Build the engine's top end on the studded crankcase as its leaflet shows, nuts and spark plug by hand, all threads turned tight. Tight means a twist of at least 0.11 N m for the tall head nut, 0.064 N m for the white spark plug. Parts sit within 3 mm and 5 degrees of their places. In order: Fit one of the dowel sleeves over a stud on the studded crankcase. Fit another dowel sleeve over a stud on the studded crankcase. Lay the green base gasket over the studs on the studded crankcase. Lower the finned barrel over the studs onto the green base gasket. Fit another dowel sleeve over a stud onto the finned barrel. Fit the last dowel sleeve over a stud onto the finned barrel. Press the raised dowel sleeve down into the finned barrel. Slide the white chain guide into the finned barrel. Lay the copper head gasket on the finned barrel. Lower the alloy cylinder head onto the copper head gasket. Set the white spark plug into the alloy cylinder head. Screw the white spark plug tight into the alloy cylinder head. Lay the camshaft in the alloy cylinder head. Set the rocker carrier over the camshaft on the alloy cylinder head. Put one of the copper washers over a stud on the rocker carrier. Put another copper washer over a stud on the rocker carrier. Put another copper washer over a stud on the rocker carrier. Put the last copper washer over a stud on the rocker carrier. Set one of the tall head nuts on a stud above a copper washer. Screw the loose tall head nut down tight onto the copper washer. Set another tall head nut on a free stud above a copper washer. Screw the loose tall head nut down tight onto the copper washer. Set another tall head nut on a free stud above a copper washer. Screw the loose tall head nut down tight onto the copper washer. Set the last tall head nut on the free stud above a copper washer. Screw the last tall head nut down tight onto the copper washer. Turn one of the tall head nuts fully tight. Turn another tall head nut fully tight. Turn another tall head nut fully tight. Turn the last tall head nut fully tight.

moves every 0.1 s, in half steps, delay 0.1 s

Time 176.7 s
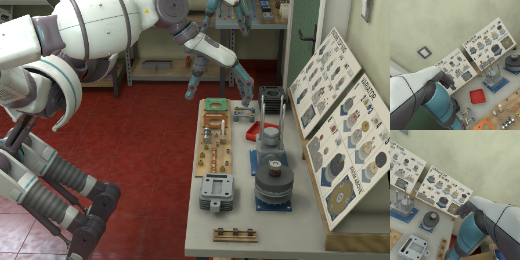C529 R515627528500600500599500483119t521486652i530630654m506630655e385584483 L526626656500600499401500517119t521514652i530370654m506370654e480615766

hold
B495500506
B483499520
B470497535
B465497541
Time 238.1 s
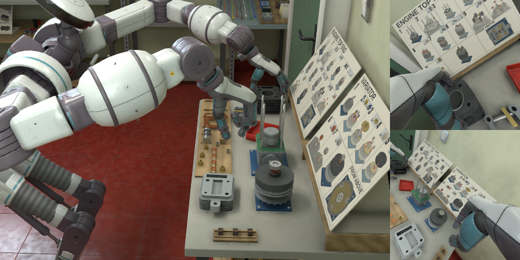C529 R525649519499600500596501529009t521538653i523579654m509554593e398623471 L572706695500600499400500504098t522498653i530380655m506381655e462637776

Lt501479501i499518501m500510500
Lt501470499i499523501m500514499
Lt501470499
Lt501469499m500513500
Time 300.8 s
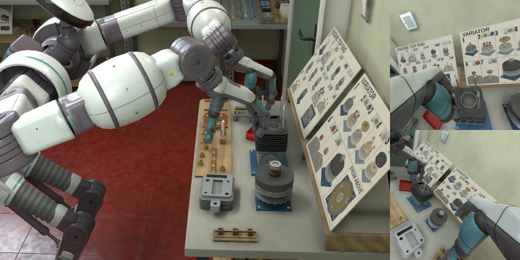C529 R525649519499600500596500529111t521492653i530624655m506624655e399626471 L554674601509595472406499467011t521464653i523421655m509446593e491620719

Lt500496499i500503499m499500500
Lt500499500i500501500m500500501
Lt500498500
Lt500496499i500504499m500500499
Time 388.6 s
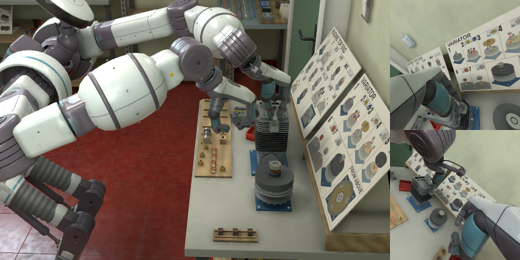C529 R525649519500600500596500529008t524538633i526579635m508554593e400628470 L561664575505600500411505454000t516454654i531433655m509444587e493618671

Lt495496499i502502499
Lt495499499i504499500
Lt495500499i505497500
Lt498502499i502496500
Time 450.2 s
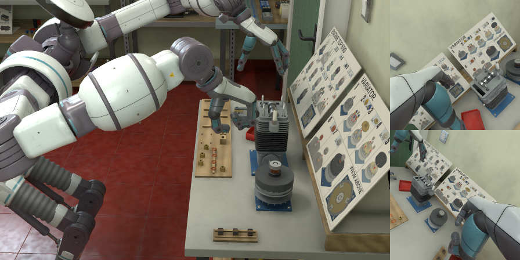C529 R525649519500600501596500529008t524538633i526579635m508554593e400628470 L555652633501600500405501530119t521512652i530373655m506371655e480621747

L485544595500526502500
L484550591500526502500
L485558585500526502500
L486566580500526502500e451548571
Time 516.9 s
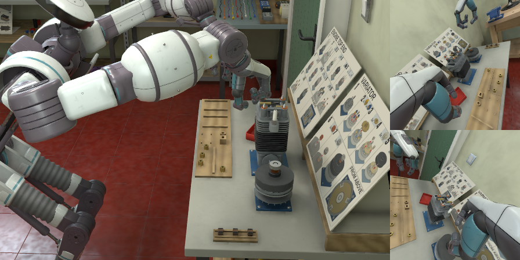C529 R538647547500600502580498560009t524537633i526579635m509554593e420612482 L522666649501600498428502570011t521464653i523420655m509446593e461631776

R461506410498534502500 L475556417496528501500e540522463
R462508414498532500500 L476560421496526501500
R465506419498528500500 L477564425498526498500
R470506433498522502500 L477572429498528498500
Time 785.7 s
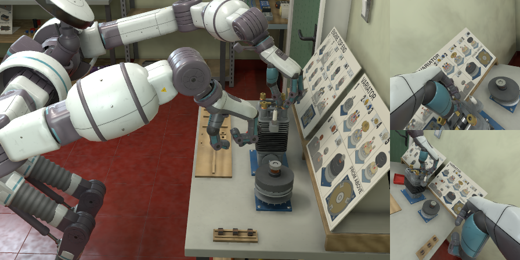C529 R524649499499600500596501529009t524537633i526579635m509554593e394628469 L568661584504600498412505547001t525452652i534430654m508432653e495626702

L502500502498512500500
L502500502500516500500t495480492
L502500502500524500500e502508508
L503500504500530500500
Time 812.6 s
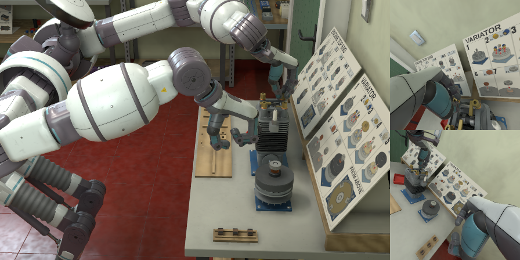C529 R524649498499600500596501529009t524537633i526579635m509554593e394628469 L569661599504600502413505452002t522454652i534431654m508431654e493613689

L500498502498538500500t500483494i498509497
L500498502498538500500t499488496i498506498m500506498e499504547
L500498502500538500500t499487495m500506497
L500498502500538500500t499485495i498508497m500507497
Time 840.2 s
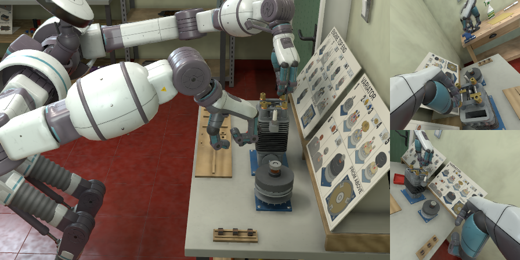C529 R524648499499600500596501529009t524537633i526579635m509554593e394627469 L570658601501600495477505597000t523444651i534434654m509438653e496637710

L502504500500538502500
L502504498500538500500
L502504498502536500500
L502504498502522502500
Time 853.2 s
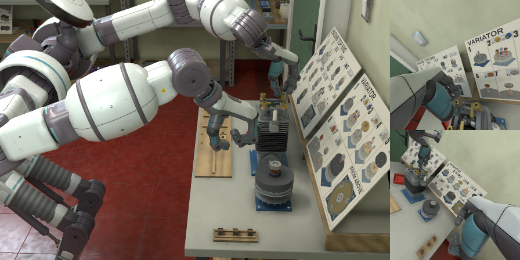C529 R524649498499600500596501529009t524537633i526579635m509554593e394627469 L569658599504600502415505447018t522461653i534423654m509423654e492611687

L498500502
L498500502
hold
hold
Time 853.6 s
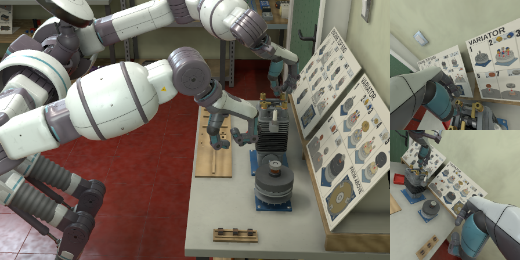C529 R524649499499600500596501529009t524537633i526579635m509554593e394626469 L569658599504600503415505447018t522461653i534423654m509423654e492611687

hold
Lt500497500i500502500m500503500
Lt500495500i500504500m500504500
Lm500505500
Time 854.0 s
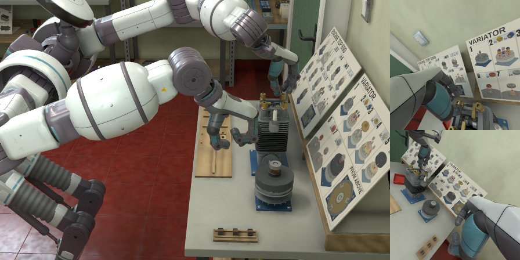C529 R524649499499600500596501529009t524537633i526579635m509554593e394627469 L569657600504600503415505447017t522461653i534423654m509424654e492611687

Lt500496500i500504500m500505500
Lt499496500i500504500m500505500
Lt499496500i500504500m500505500
Lt500496500i500504500m500505500
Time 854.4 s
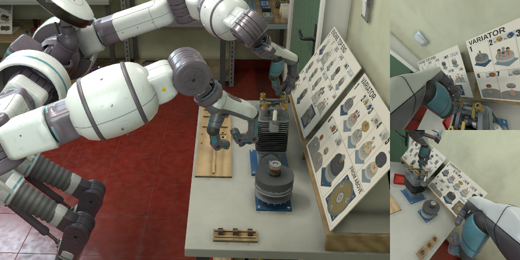C529 R524649499499600500596501529009t524537633i526579635m509554593e394627469 L569658600504600503415505447006t522455653i534428654m509430654e492611687

Lt500496500i500504500m500504500
Lt500496500i500504500
Lt500498499i499501499
Lt501491497i499504499m500505498
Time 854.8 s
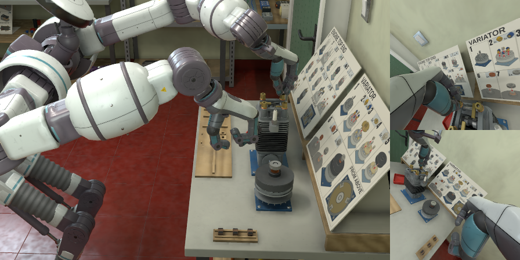C529 R524649499499600500596501529009t524537633i526579635m509554593e394627469 L569657600504600503415505447000t521450653i534433655m509435655e492611687

Lt502483493i498508497m499509495
Lt502482493i498509497m499509495
L500500500498504500500t501490497i499504499m499505498
L498500500500518502500t500498500i500501500m500501500
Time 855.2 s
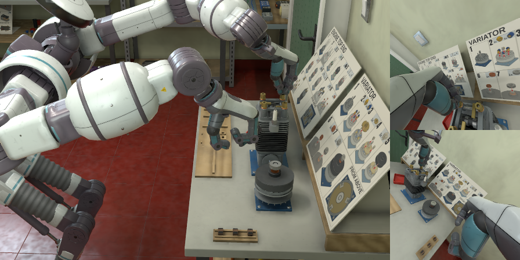C529 R524649498499600500596501529009t524537633i526579635m509554593e394627469 L569658600504600502415505448000t522447652i533435654m509437654e492611688

L498500502500532502500t500500501i500499500
L500500502500538500500t500499500m500501500e500504549
L501500504498540500500t501494498i499503499m500503499
L500500502498540500500t501485494i499508497m499507496
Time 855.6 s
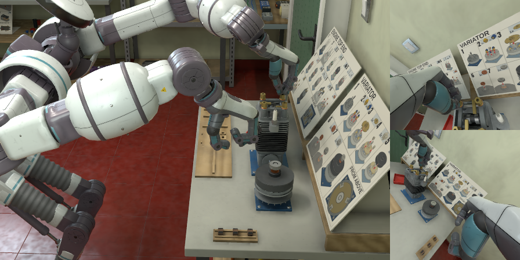C529 R524649499499600500596501529009t524537633i526579635m509554593e394627469 L569657600504600502405505468000t522448653i533434654m509436655e492612694

L502502502498540500500t502478491i498511496m499511494e499508547
L500502502498540500500m499510494
L500500502498538500500t502480492
L500500502498538500500t502481492
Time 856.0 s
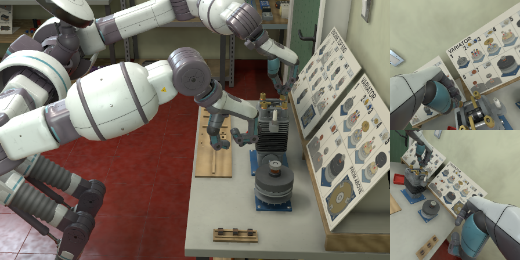C529 R524649499499600500596500529009t524537633i526579635m509554593e394627469 L569657600505600500400505497000t522445652i534435654m509437654e492614704

L502502502500536500500t502485494i498507497m499507497
L500500502500522500500t501492496i499504498m499503498
Lt500500499i500501500m499500500
Lt500502499i500499500m499499500
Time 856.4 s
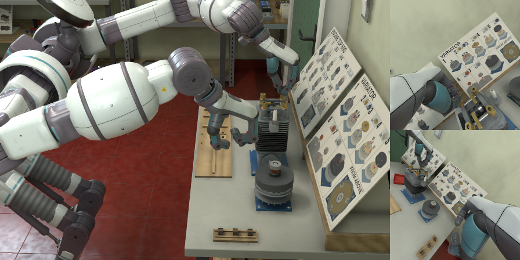C529 R524649499499600500596501529009t524537633i526579635m509554593e394627469 L569657600505600500402505517000t522446652i534435654m509437654e492617710

hold
hold
L500502500498502500500t500499500
L500500500498516500500i500501500e498500513
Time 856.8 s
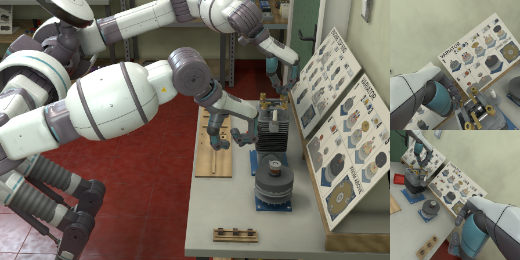C529 R524649499499600500596501529009t524537633i526579635m509554593e394627469 L569657600505600499402505517000t522448651i534434654m508436654e492617710

L502500502500530500500
L502498502500536500500
L502502502500536502500m501501500
L502500502500538500500t500498500i499501500
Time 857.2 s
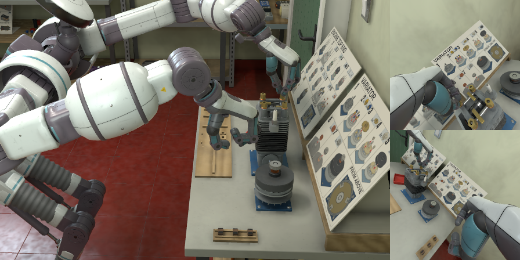C529 R524649499499600500596501529009t524537633i526579635m509554593e394627469 L569657600504600499409504541000t522448652i534434654m508436654e492620715

L500500502498538500500
L500500502498536500500e503522514
L500500502498536500500t500490498i499505498m500505498
L502500500500538500500t501482493i498509496m499509495
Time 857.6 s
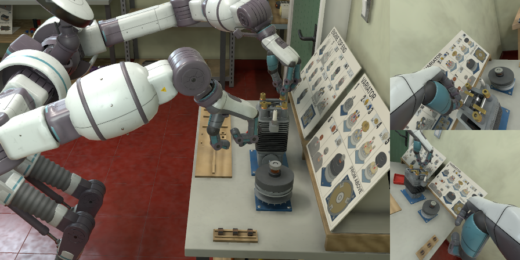C529 R524648499500600500596500529009t524537633i526579635m509554593e393626469 L569657600504600497424505565000t522447652i534434655m509437654e493625718

L502502500500538502500t502479491i497511495m499510494
L502502500498538502500t502482492i498509496m499509495
L502500500498536502500t502481492i498510496m498509495e505522493
L500500500500536500500m498509495
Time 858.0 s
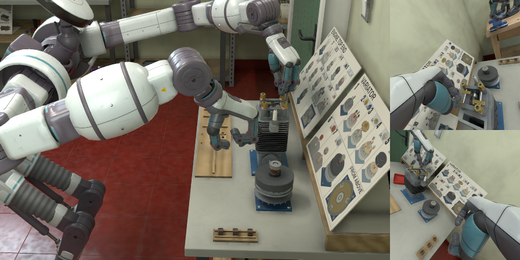C529 R524649499499600500596501529009t524537633i526579635m509554593e393626469 L570658600503600496442505581000t523445652i534435654m510437654e494630717

L500500500500538500500i497510496
L502500500500538500500
L502500500500536502500
L502500500500536502500e506508468
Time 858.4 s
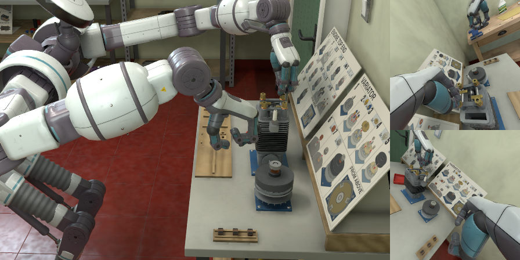C529 R524649499499600500596501529009t524537633i526579635m509554593e394627469 L570658600502600495470505595000t522445652i534435654m509438653e496636712

L502500500500536500500
L500500500500538500500
L502502500502538502500t501484493i498509496m499508496
L504500499502536502500t500492496i499505498m499504498
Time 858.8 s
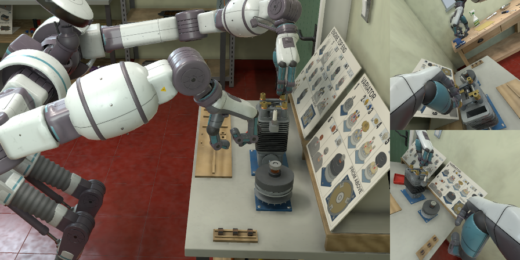C529 R524649499499600500596501529009t524537633i526579635m509554593e394626469 L570658601501600495494505600000t522445652i534435654m509438653e497637706

L502500498500534500500t499499499i500501500m499500500
L500498498500522500500t499502500i500500501m500499501
L500498500
Lm500499500
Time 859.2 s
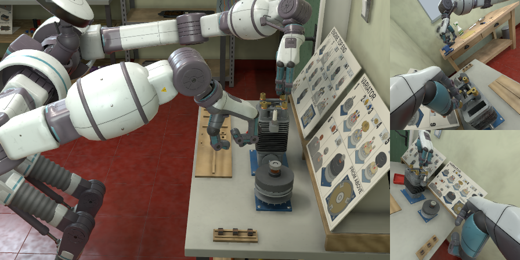C529 R524649498499600500596501529009t524537633i526579635m509554593e394626469 L570658600499600495514505599000t522447652i534434655m508437654e498638697

Li500501499
Lt499500500
Lt499503501i500497500m500496501
Lt499510501i501491501m500490501
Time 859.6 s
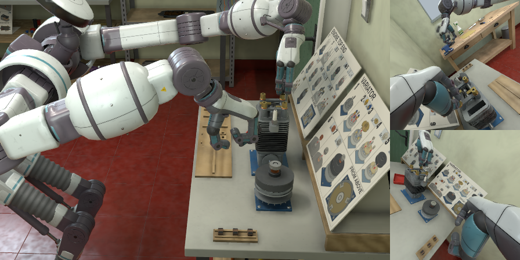C529 R524649499499600500596501529009t524537633i526579635m509554593e394626469 L570658600499600495514505599000t522448652i534434655m508436654e498637697

Lt499514501i501492500m501487501
Li500491500
hold
Li499497500
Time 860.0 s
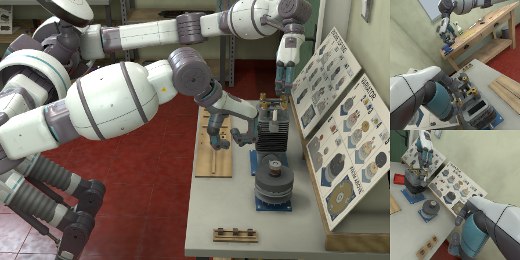C529 R524649499499600500596501529009t524537633i526579635m509554593e394626469 L570658600499600495514505599018t520461653i534423655m509423655e498637697

Lt501500501
Lt501500500
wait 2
L498494498500490500500
L497488496500478500500e498488529
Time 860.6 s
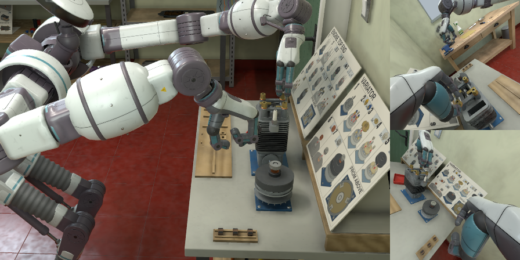C529 R524649499499600500596501529009t524537633i526579635m509554593e394626469 L570657600499600495513505599019t521461653i534423655m509423655e498637697

L498488500500468500500
L498494500500464500500
L498500500500462500500
L500502500500462500500
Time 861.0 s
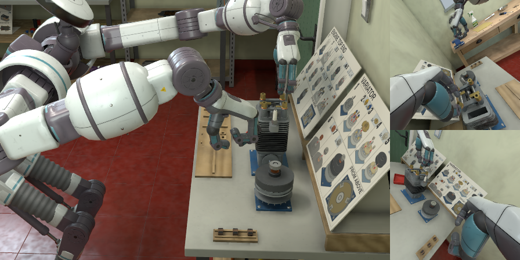C529 R524648499499600500596501529009t524537633i526579635m509554593e394626469 L570655600500600496489504599019t521461653i534423655m509423655e497635704

L500500500498462500500e492486540
L500500498498462498500
L498498500500462498500
L498500500500462500500
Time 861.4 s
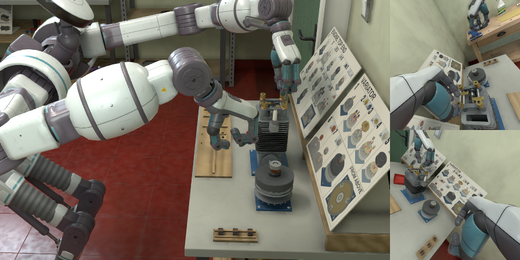C529 R524649499499600500596501529009t524537633i526579635m509554593e394626469 L570656600501600496458504591019t521462653i534423655m509423655e495632713

L500500500500460500500
L500500498500462498500
L498500498500462498500e490466512
L498498500500462498500
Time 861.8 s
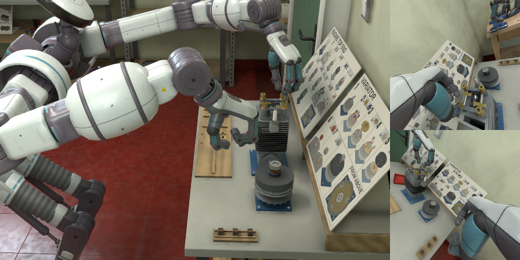C529 R524649499499600500596501529009t524537633i526579635m509554593e394626469 L570656600502600496437504577019t521462653i534423655m509423655e494628716

L500498500500462500500
L500500500500462500500
L500500498500462500500
L500498498500462498500
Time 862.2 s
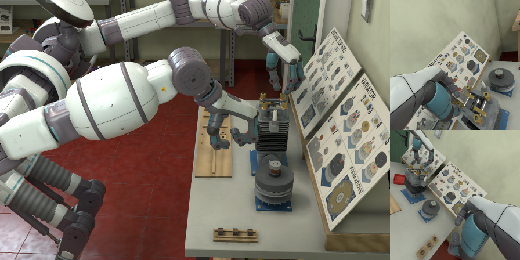C529 R524649499499600500596501529009t524537633i526579635m509554593e394627469 L570655600503600497415504553019t521462653i534423655m509423655e492621716

L498500498500462498500e496470482
L498500498502460500500
L498498498502460500500
L500500498502462500500
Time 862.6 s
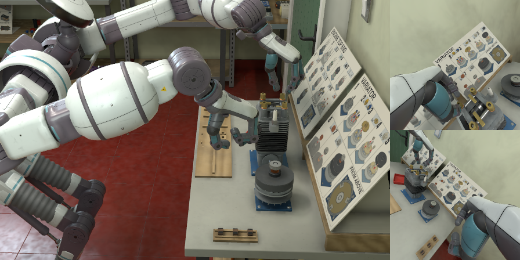C529 R524648499499600500596501529009t524537633i526579635m509554593e394626469 L569655599504600498403504526019t521462653i534423655m509423655e491615711

L500500500502462500500
L500500498500462500500e499478464
L500500498500462500500
L498498498502462500500
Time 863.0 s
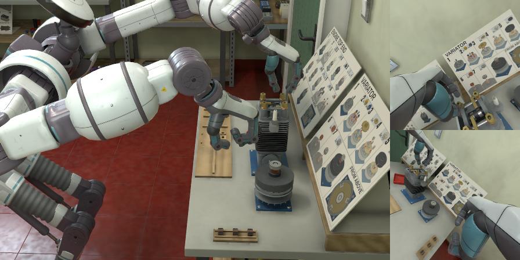C529 R524649499499600500596501529009t524537633i526579635m509554593e394626469 L570655599504600498400504501019t521462653i534423655m509423655e491612707

L497500496502462500500
L499502496502462500500
L500502498502462500500e497486454
L498500498502462500500
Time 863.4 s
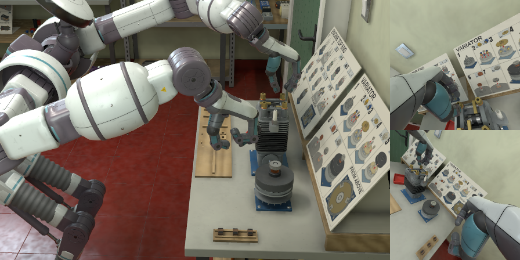C529 R524649499499600500596501529009t524537633i526579635m509554593e394626469 L569655599504600500404504472019t521462653i534423655m509423655e491610698

L498498498502462500500
L500500498500464502500
L500502498500478502500
hold
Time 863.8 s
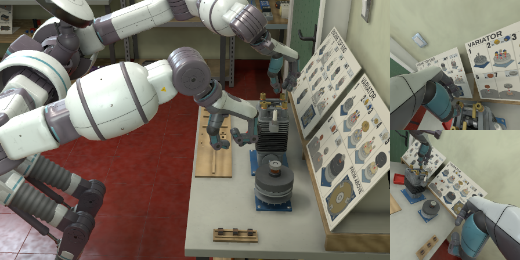C529 R524649498499600500596501529009t524537633i526579635m509554593e394627469 L569655599504600501415504447019t521462653i534423655m509423655e491609687

L500500500502500500500
hold
hold
L500512498
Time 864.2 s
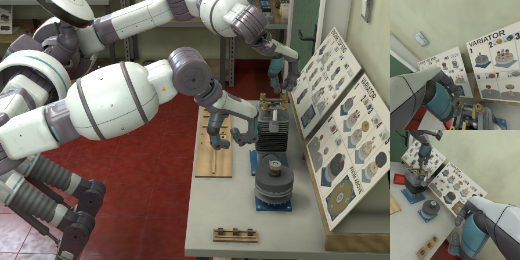C529 R524648499499600500596501529009t524537633i526579635m509554593e394627469 L569655599504600502415504447019t521462653i534423655m509423655e491608687

L500524498e502506502
L500528500502500500500e502504500
L500520500
L500512500
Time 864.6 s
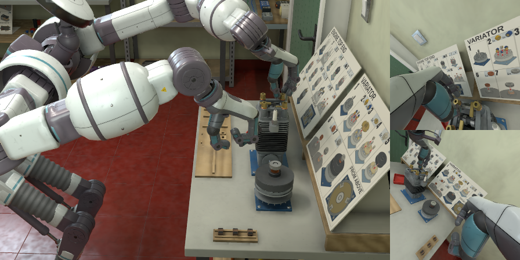C529 R524649499499600500596501529009t524537633i526579635m509554593e394626469 L569660599504600503415505447019t521462653i534423655m509423655e491609687

L500504500500502500500
hold
hold
Lt500497500i500504500m500504499
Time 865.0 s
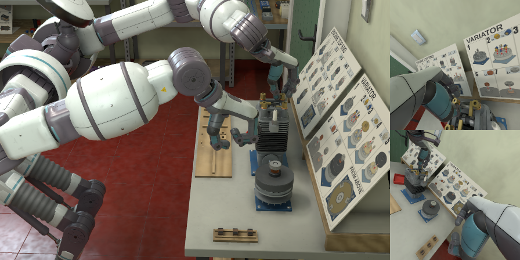C529 R524649499499600500596501529009t524537633i526579635m509554593e394626469 L569660599504600503415505448019t521462653i534423655m509423655e492610687

Lt500496500i500506500m500506499
Li500506500
Lt500496500i500506500m501500500
Lt500496500i500506500
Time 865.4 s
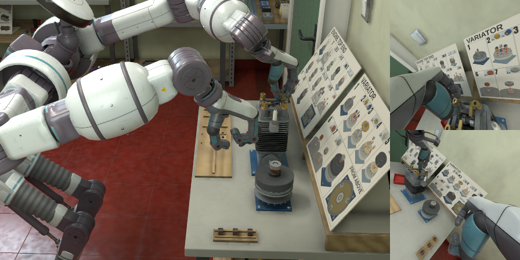C529 R524649499499600500596501529009t524537633i526579635m509554593e394626469 L569660599504600503415505448010t522458653i534428655m509427654e492610687

Li500501499
Lt500499500i499500499m500499500
Lt501493498i498506498m499505498
Lt501486495i498511497m499509497
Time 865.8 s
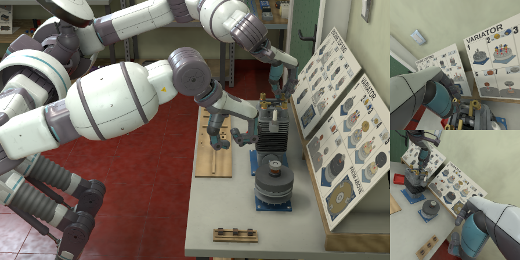C529 R524649499499600500596501529009t524537633i526579635m509554593e394626469 L569660599504600503415505448008t522455653i534429655m509425655e492610687

Lt501486495i498511497m499509497
L500500500t501486495
Li498509497
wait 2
L500500500500516500500
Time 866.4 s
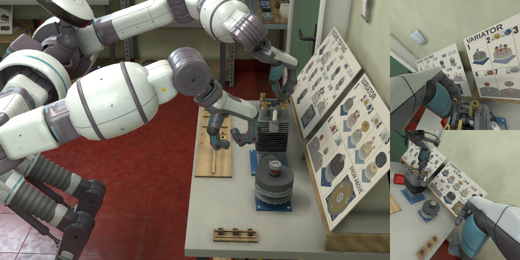C529 R524649499499600500596501529009t524537633i526579635m509554593e394626469 L569661599504600503415505448003t522453652i534432655m508429654e492610687

L500500502500530500500
L498500502500536500500t501484494i497510496m500506497
L500500502500536500500t501482493i497512495m500507497e499502545
L500500500500496500500t500480493i496514495
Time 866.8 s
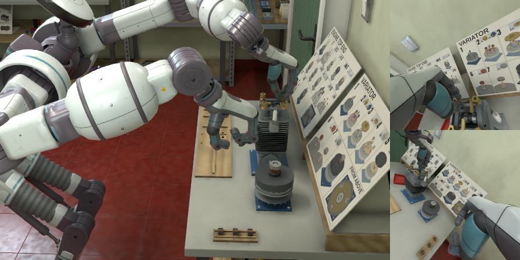C529 R524649499499600500596501529009t524537633i526579635m509554593e394626469 L569661599505600502406505467002t523453652i534431655m508430653e492611693

hold
Lt499480492
Li497514494
hold
